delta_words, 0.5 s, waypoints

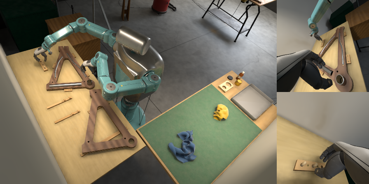R -613 1203 1144, 1 100 1, -99 1 -11, 32, tips 15 23 125, 21 70 125, 4 71 125. L -202 1103 985, 0 100 -1, 97 0 -23, 48, tips 15 -15 124, 21 -78 125, 4 -79 125. Base. Camera 1275, 13 79 60, 99 -16 0

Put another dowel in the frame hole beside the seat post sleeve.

R left 2 down 12 near 2 tipaway 0 close 2t500503500i500498500m500498500 L right 0 open 1t500500500i500500500m500500500 B500500500
